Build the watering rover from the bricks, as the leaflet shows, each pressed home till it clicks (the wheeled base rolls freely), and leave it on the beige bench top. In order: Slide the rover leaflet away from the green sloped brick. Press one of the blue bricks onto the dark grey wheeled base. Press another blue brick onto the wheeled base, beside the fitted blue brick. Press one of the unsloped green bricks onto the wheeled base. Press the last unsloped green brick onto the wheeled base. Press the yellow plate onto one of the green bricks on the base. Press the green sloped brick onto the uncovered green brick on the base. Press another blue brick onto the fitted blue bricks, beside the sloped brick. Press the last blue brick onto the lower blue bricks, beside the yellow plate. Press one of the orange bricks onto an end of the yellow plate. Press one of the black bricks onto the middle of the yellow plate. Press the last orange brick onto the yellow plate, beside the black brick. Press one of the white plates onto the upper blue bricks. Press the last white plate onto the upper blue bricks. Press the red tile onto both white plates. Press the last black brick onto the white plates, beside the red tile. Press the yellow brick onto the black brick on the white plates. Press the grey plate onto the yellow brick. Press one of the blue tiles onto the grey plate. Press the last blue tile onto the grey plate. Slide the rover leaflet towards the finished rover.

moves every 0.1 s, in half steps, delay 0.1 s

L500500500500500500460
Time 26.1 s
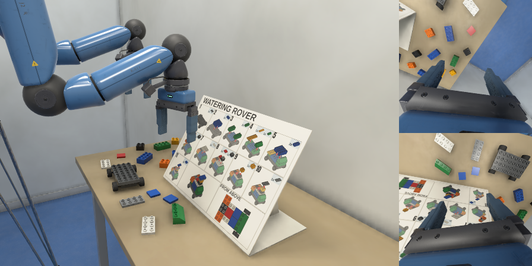C519 R486567438500600500420500560094e415534411 L443555520500600500420500560094e371516492

R501494504500498498500 L499492504500488498460
R502482512503496494500 L500480512501472496460
R508466529506492485500 L496478528501454496500
R513448547510486475500 L489484543501440496460
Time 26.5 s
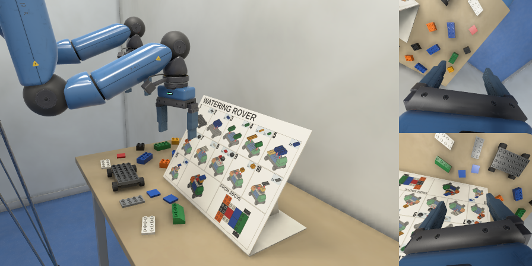C519 R486564440504600502419502558094e415534411 L443553522502600501412501547080e371516493

R512432567513480470500 L479490558501436496472
R509422586517476466500 L467496570500434498500
R501412603522472465500 L457500581498434500500
R493402612524470463500 L453500586498434500500
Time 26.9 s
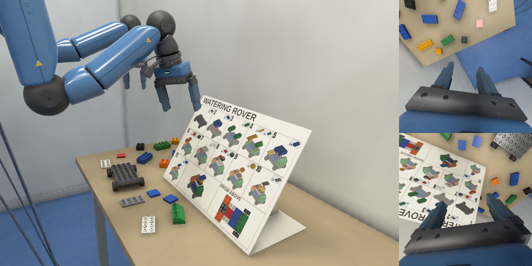C519 R489548457527595515413517546094e414534413 L438551536503600502400503499054e369516498

R489394614527472466500 L450498588498434502500
R487388613529476468500 L448498587498432502500
R488386603529478468500 L451500584498432502500
R490386592531482470500 L452502578497434504500
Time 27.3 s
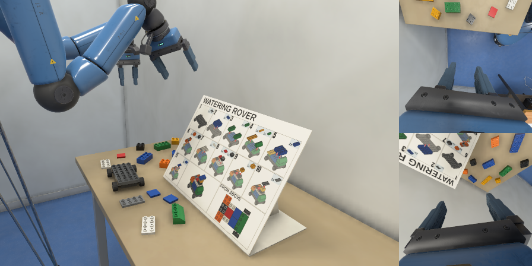C519 R486524482545580540411533533094e417533418 L426551556502600501414502449045e365515507

R493396576528486476500 L457498570499434504500
R495412558523488481500 L464498563500434502500
R499432536516492486500 L472500552500436500500
R501456518511498492500 L480498539502438500500
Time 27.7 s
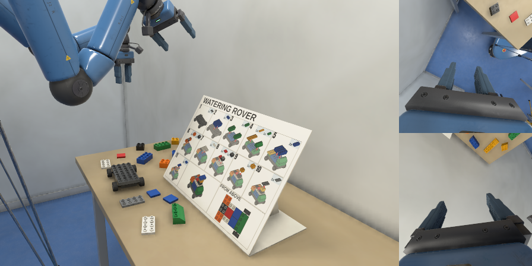C519 R485503497552562559415542531094e422531426 L417551571500600499450499413045e363511515

R503476507507500495500 L486498528502450500500
L491498517500466500500
L495498509500482500500
R500500500
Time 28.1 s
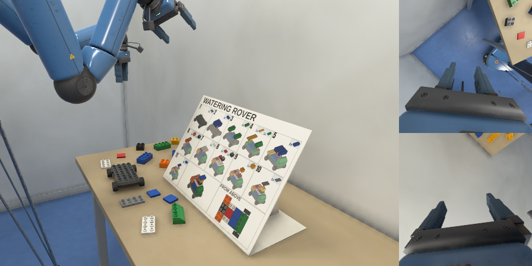C519 R485498499554558561416544532094e424530428 L415551577500600499482499402045e362510519

L500500500502498500500
hold
hold
B501499496
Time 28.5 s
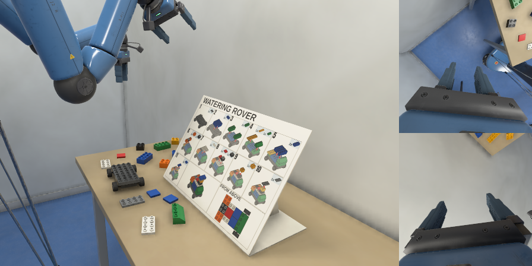C519 R485499499554558561416544532094e424530428 L415551577500600500484500401045e362510519

B503495487
B505489474
B507484461
B509479450
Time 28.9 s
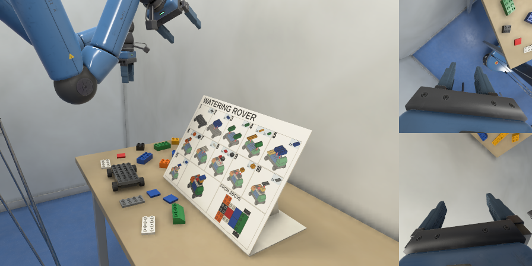C519 R491498491557558558418544537094e426530425 L425551573500600500478500402045e368510518

B511476442
B512473435
B513471430
B513470427
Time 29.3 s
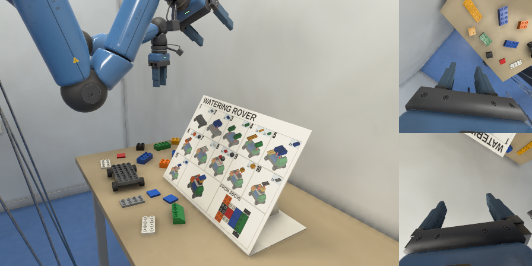C519 R515499460567558546426544552094e436530409 L465551552500600500460500408045e396510510

B513471427
B512472430
B511474434
B511476441
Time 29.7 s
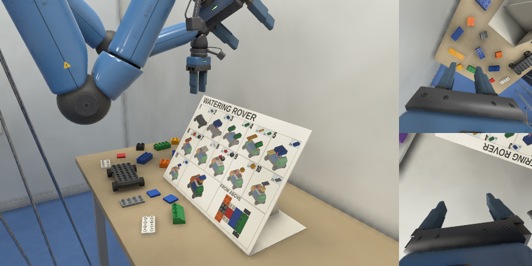C519 R532499418575558530440543567094e445530386 L504551520500600501441500420045e428510494

B509480450
B507484461
B505490473
B503495486
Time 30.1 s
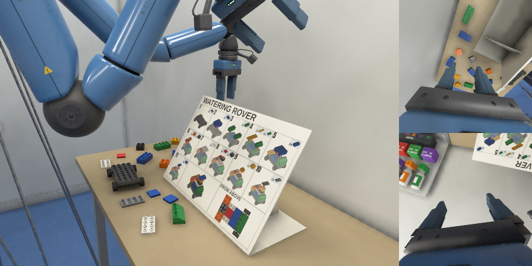C519 R538499390579558520450543575094e447530369 L525551494500600501430500429045e448510479

hold
hold
hold
hold
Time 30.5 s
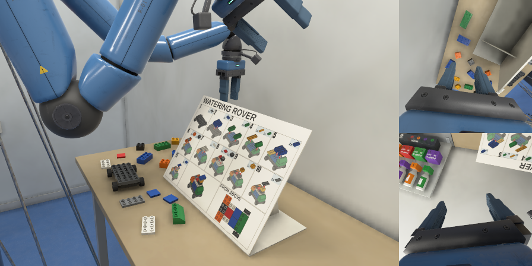C519 R538498388579558518451544575094e447530367 L527551492500600500429500430045e450510476

hold
hold
hold
hold
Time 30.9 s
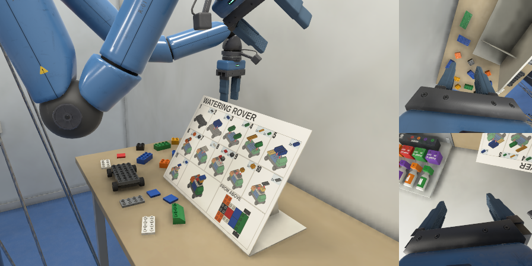C519 R538499387579558518451544575094e447530367 L527551492500600501429500430045e450510476

hold
R498500501 L498500501
R500510500e500510500 L500510500e500510500
R499526498e500526500 L500526500e500526500
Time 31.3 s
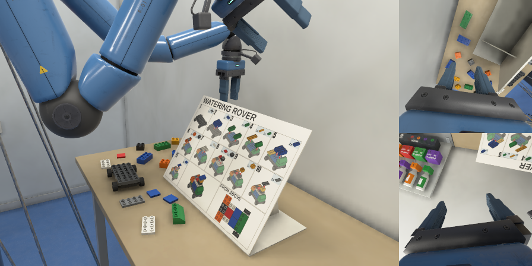C519 R538499388579558518451544575094e447530367 L527551492500600500429500430045e450510476

R499540498e497538499 L500540500e500538500
R500544500e497542499 L500544500e500542500
R501542502e500542500 L500540500e500542500
R500530500e507536501 L500530500e502536499
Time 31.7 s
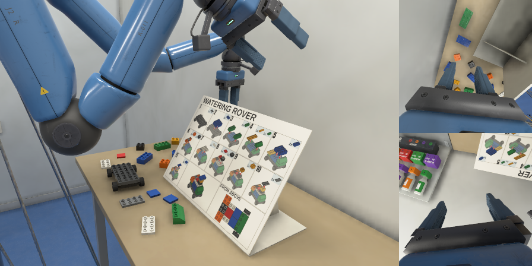C519 R538508388579558518451544575094e446538366 L527561492500600500429500430045e450517476

R500512500e507518501 Le502520499
hold
hold
R497502499
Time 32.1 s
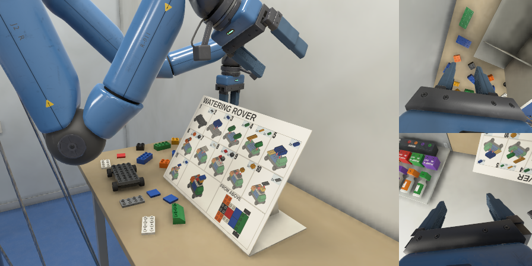C519 R538511388579558518451544575094e447542367 L527563492500600501429500430045e450522476

hold
L501500497
L505488479491502500500
L513472460481502498500
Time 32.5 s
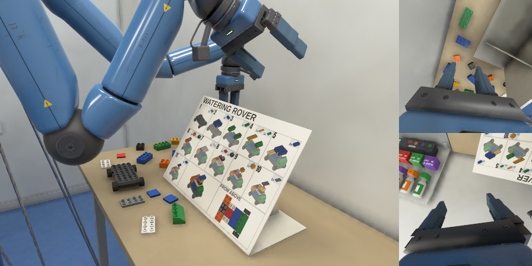C519 R538511388579558518451544575094e447542367 L527563491500600500428500430045e450522476

L524446456479502490500
L535424459480502483500
L545410461481502476500
L551404464482502473500
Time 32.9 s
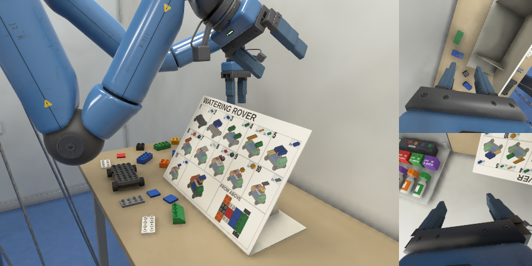C519 R538511388579558518451544575094e447542367 L534550482509598484427496432045e454519476

L554402465481504472500
L550406465482504473500
L533428463481506481500
L512458458479506490500
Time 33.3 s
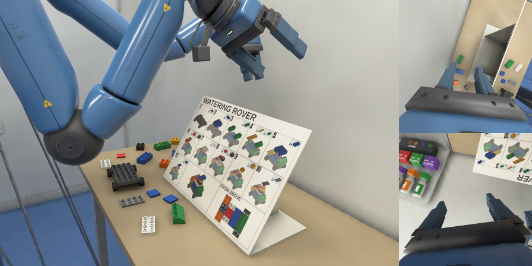C519 R538511388579558518451544575094e447542367 L545528474528591470425502434045e458513477

L488502455475506504500
L468536451473506514500
L456554451473504521500
L451560449471504526500
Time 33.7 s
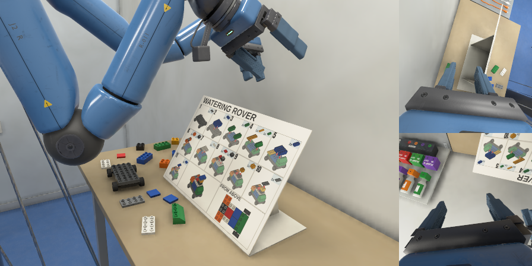C519 R538511388579558518451544575094e447542367 L541531463522585453422486439045e458514477

R500498500 L456556453470504525500
L464546456473502521500
L477532460475500513500
L490518463476500506500
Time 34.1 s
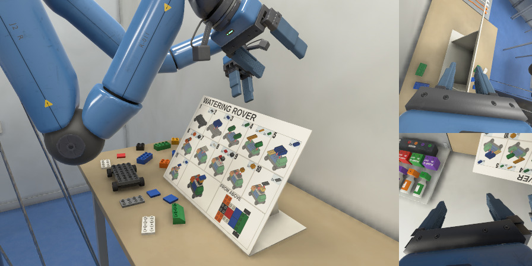C519 R538511388579558518451544575094e447542367 L532542453507576435426460446045e453519476

L499500467476500501500
L502486470477500499500
L502488483486500498500
L500496496
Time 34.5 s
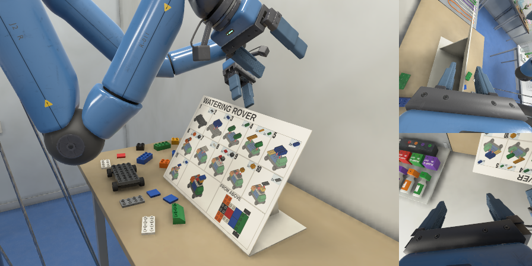C519 R538511388579558518451544575094e447542367 L532542446506563423426451454045e451521476

L500498500
hold
L499500498
L497508490
L499516480
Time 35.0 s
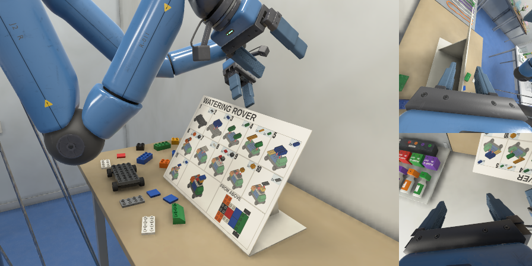C519 R538511388579558518451544575094e447542367 L532542445506563422426450454045e451521476

L501522472500498500500
L502528465
L501526468
L501518475
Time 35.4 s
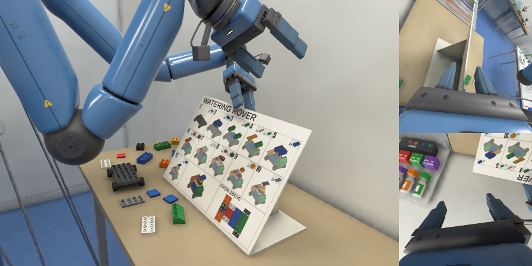C519 R538511388579558518451544575094e447542367 L532548439506563422427450454045e450522473

L500510487
hold
L500500500
L500500500500500500460
L500500500500500500460
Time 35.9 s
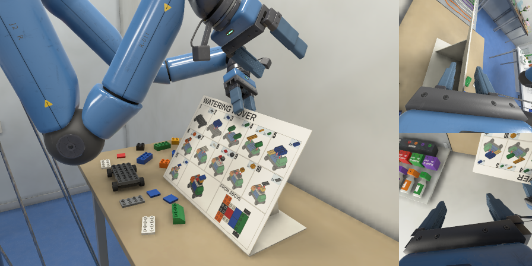C519 R538511388579558518451544575094e447542367 L532550436507563422427450454045e450523472

L499500498500500500460
hold
hold
L500498500500500500466
hold
